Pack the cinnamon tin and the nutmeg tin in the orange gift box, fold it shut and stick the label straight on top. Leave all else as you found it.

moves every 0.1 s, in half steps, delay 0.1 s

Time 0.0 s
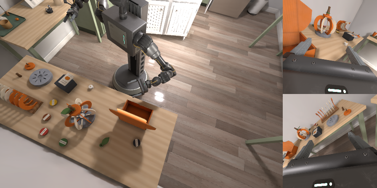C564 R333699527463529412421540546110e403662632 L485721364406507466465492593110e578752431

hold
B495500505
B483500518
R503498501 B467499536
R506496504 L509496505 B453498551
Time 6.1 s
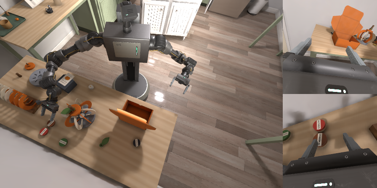C564 R330746310468558425408502540080e328710422 L578721368449507414414492550110e609752478

R526524460499460503500
R511538469
R502534480
R500522489498500501470
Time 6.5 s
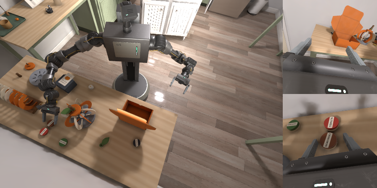C564 R334751303485557419402500518080e329711421 L578721368449507414414492550110e609752478

R500508496
hold
hold
hold
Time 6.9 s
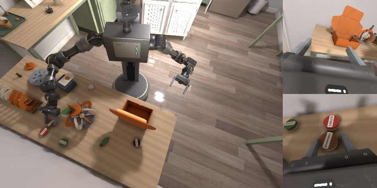C564 R334753302485556419402500518059e330713421 L578721368449507414414492550110e609751478

hold
hold
R501500502502500499494
hold
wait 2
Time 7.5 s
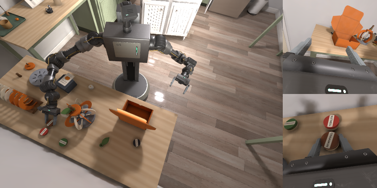C564 R334753302485557419402500518055e330713420 L578721368449507414414492550110e609752478

R500492500
R500482500
R500458500
R502436504
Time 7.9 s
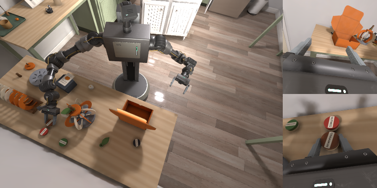C564 R334751302485557419402500518055e330712420 L578721368449507414414492550110e609752478

R505408517501500502500
R511396535504500500500
R515384550506502499500
R518378557509502500500
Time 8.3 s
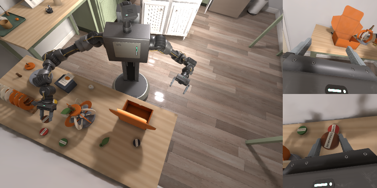C564 R336733307485558420402500518055e328706421 L578721368449507414414492550110e609752478

R521374563509502500500
R523376562509502500500e494424492
R524398555e497422497
R522416545507500501500e499424498 Le500500500
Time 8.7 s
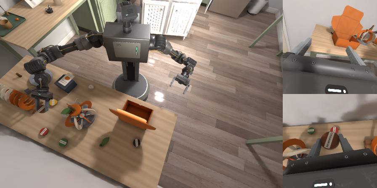C564 R340710318484562423402499520055e326694420 L578721368449507414414492550110e609752478

R525432537e501424502
R530432535507498501500e502408510
R537436534505498502500e502402521
R543434538505496502500e510398522
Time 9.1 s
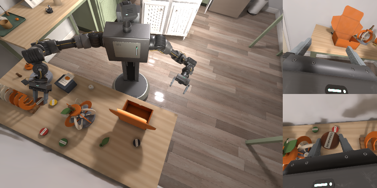C564 R345696326483564425402497519055e326678421 L578721368449507414414492550110e608751478

R561430539506494504500e516392521
R581428541507490506500e529384516
R604436540506486508500e541382509
R624448535504482509500e551384506
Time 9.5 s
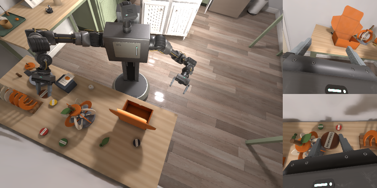C564 R358683333485566427401493514055e329658425 L578721368449507414414492550110e609752478

R639464529503478507500e559386505
R646476524502472506500e564400501
R650490518502466504500e557428486
R653502512500462500500e551456471
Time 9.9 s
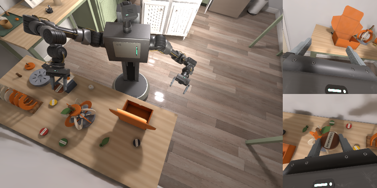C564 R384676339493567426401488499055e340636426 L578721368449507414414492550110e609752478

R655512507500458496500
R656520502499456494500
R654526499499456494500
R652534493499456492500
